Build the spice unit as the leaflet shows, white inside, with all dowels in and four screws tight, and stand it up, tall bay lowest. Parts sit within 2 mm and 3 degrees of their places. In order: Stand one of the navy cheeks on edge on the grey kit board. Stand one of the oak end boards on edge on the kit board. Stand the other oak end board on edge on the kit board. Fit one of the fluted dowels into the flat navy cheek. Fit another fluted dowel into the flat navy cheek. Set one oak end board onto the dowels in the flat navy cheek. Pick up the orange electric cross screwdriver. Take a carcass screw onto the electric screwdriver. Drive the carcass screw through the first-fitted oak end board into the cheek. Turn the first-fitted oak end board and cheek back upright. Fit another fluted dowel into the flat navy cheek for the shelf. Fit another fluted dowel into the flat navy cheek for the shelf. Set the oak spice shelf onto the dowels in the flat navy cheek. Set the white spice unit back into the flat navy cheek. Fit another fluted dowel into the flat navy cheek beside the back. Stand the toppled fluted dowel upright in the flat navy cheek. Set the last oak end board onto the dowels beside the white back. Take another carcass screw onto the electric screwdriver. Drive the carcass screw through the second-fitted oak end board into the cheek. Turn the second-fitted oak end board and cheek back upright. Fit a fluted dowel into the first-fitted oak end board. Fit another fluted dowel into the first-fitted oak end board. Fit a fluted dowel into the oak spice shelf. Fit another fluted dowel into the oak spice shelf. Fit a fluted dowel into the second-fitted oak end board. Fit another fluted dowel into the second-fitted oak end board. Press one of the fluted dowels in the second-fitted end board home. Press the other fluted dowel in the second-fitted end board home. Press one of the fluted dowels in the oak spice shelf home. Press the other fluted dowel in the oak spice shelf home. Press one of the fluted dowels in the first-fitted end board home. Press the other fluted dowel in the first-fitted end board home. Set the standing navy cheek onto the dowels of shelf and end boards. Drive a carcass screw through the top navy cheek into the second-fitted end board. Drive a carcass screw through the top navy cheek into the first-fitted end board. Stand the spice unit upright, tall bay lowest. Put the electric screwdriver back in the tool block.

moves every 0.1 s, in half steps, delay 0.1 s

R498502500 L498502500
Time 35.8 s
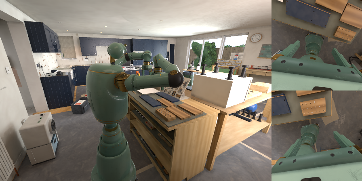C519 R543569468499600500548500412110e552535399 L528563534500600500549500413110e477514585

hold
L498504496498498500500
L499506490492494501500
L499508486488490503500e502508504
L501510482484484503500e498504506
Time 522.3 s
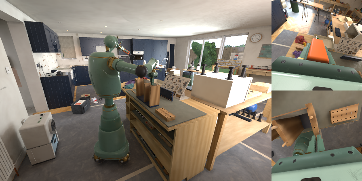C519 R542579526501600499541499409006e510534461 L469499726578548539544502410042e375524698

R498512498
R498512500
hold
hold
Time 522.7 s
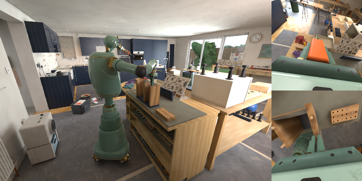C519 R542581526501600499541499409006e510535461 L469499726578548539544502410042e375524698

hold
R498508500
R500510500
R500514500
R498518498
R498520498500500502500
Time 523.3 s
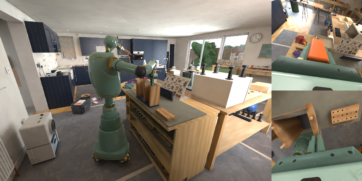C519 R542581526501600500541499409006e510535461 L469499726578548539544502410042e375524698

hold
R498516500
R500516500500500500514
R500512500500500500513
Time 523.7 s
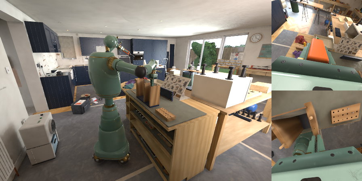C519 R541582525500600500541499409006e510535461 L468499726578548539544502410042e375524698

hold
hold
hold
R498490498
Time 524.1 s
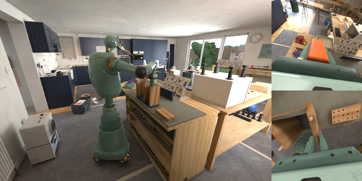C519 R542584526500600499541499409019e510536461 L469499726578548539544502410042e375524698

R500476498
R500464498
R500460500498500500481
R500468500
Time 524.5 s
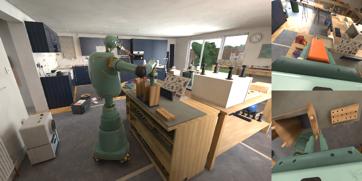C519 R541579525500600500541499409019e510534461 L469499726578548539544502410042e375524698

R500482498
R500494498
hold
hold
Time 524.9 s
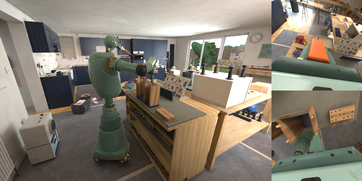C519 R542573525501600499541499409000e511532462 L469499726578548539544502410042e375524698

hold
hold
R498514500502500500500
R498526500
R496528500502500502500
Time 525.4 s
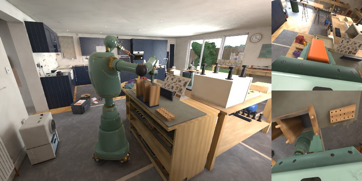C519 R542574526500600500541499409000e511532462 L469499726578548539544502410042e375524698

R498522498
R500518498
R500516500
R500518500
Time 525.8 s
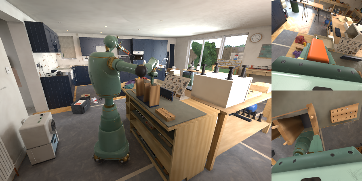C519 R541577526500600500541500409000e510533461 L468499726578548539544502410042e375524698

R500520498
hold
R500520498
R500522498
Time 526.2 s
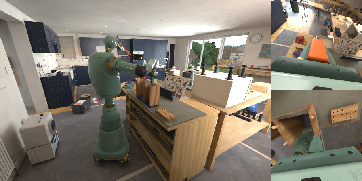C519 R541578526500600500541500409000e510534461 L468499726578548539544502410042e375524698

hold
R500522498
hold
R498520498
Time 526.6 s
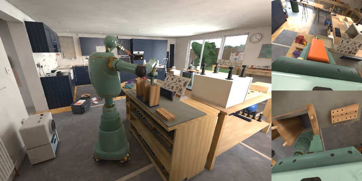C519 R541578526500600500541500409000e510534461 L468499726578548539544502410042e375524698

R498520500
R498522500
hold
R500522496
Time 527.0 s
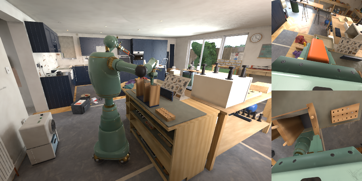C519 R541579526500600500541500409000e510534461 L468499726578548539544502410042e375524698

hold
R500522498
R500524498
hold
R502524498
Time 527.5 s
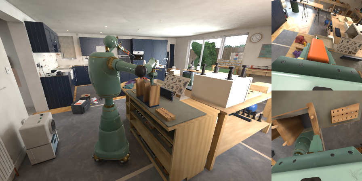C519 R541579526500600500541500409000e510534461 L468499726578548539544502410042e375524698

R504524498
hold
hold
R502524498
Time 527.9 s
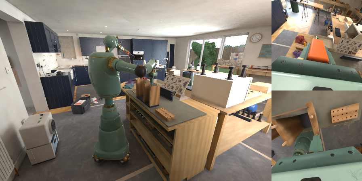C519 R541579526500600500541500409000e510534461 L468499726578548539544502410042e375524698

R502524498
R502526498
R502530498
R504532500
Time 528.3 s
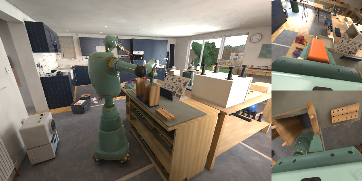C519 R541579526500600500541500409000e510534461 L468499726578548539544502410042e375524698

R502534498
R502536498
hold
R502536498
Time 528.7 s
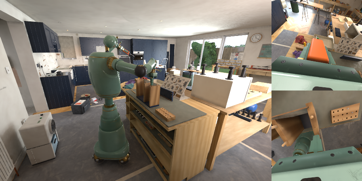C519 R541580526501600500541500409000e510534461 L468499726578548539544502410042e375524698

hold
R502536498
hold
hold
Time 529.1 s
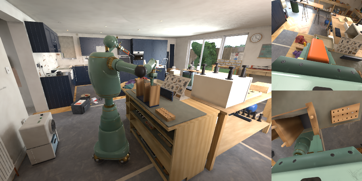C519 R541580526501600500541500409000e510534461 L468499726578548539544502410042e375524698

R504504498500500500514
R504504498500500500505
R504506500
hold
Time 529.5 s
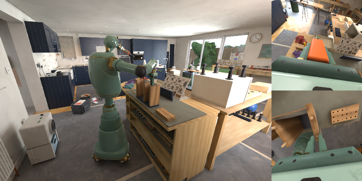C519 R542580526500600500541500409014e510534461 L469499726578548539544502410042e375524698

hold
hold
R500504500500500500497
R500510500500500500505
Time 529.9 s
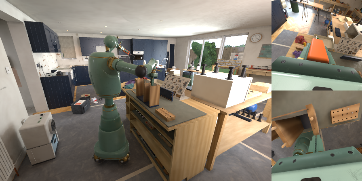C519 R542580526501600500541500409000e510534461 L469499726578548539544502410042e375524698

R498510498
R498512498
R500514500
R500516500
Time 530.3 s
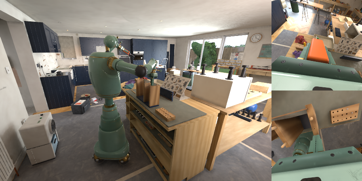C519 R541580525501600500541500409000e510534461 L469499726578548539544502410042e375524698

R498518500
R500520500
R500522500
R500524500
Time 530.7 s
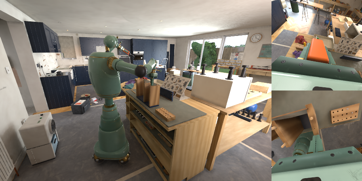C519 R541580525501600500541500409000e510534461 L468499726578548539544502410042e375524698

hold
hold
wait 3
R500524498
hold
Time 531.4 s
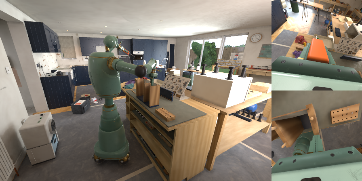C519 R541580526501600500541500409000e510534461 L468499726578548539544502410042e375524698

hold
hold
R504504498500500500500
hold
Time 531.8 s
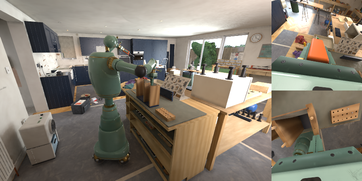C519 R541580526501600500541500409000e510534461 L468499726578548539544502410042e375524698

hold
hold
hold
R498506500
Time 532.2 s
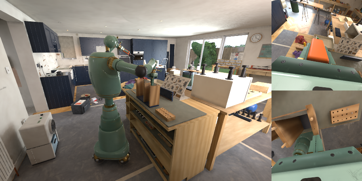C519 R542580525501600500541500409000e510534461 L469499726578548539544502410042e375524698

R500508500
R500510500
R500512498
R498514498
R500516498500500502500
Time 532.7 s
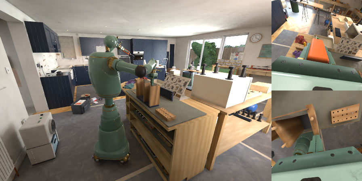C519 R541580526501600500541500409000e510534461 L468499726578548539544502410042e375524698

R500518500
R500520500
R500522500
R500524500
hold
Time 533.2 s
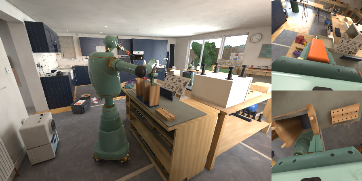C519 R541580526501600500541500409000e510534461 L468499726578548539544502410042e375524698

hold
hold
hold
hold
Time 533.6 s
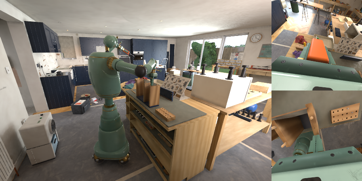C519 R541580525501600500541500409000e510534461 L468499726578548539544502410042e375524698

R502526500
hold
hold
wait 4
R502528498
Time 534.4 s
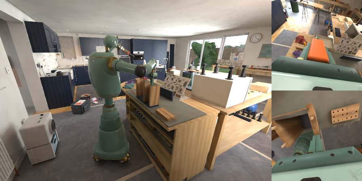C519 R541580526501600500541500409000e510534461 L468499726578548539544502410042e375524698

hold
R502530498
hold
hold
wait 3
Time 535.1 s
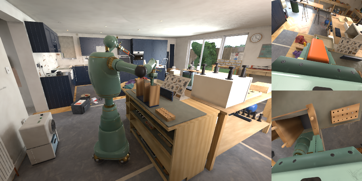C519 R541580526501600500541500409000e510534461 L468499726578548539544502410042e375524698

hold
hold
R500512498
R504494498
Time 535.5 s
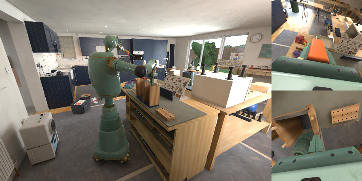C519 R541580526501600500541500409000e510534461 L468499726578548539544502410042e375524698

R522478508
R541472519
R560486530
R568502533 L500502500
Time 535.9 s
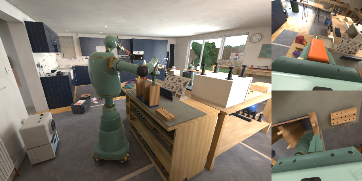C519 R548575528500600500541500409000e513534465 L468499726578548539544502410042e375524698

R547514521
R518518507
R500518500
R498516498
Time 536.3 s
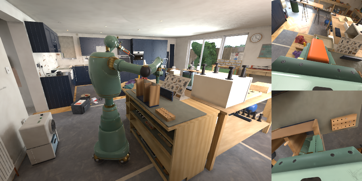C519 R556577532500600500540500409000e519536472 L469499726578548539544502410042e375524698

R498518498
R498520498
R498522500
hold
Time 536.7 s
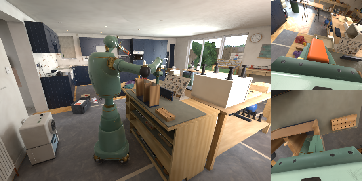C519 R556578532501600500541500409000e518536472 L468499726578548539544502410042e375524698

R498522498
hold
R500522498
R500522498
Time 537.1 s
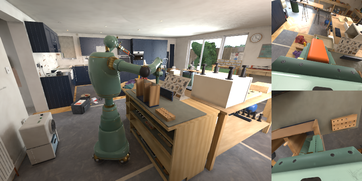C519 R556578533501600500541500409000e518537472 L468499726578548539544502410042e375524698

hold
R500524496
hold
R500524498
R500524498
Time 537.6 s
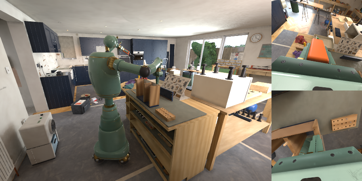C519 R556578532501600500541500409000e518537472 L468499726578548539544502410042e375524698

hold
R500526498
hold
R498528498
hold
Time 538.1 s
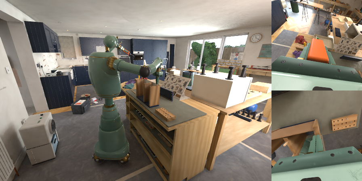C519 R556578532501600500541500409000e518537472 L468499726578548539544502410042e375524698

hold
R500526498
hold
R500526496
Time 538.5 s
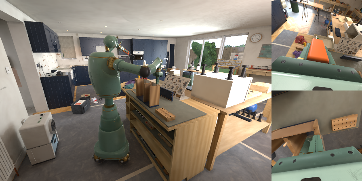C519 R556579533501600500541500409000e518537472 L468499726578548539544502410042e375524698

hold
hold
R500526498
R498530498
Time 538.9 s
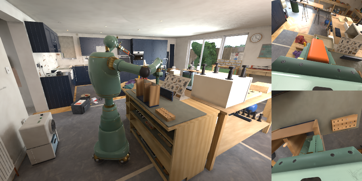C519 R556579533501600500541500409000e518537472 L468499726578548539544502410042e375524698

R500532496
R498536496
hold
R498536498
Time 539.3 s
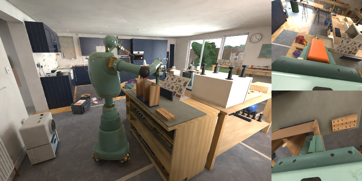C519 R556579532501600500540500409000e518537472 L468499726578548539544502410042e375524698

R498536498
hold
R500538498
hold
hold
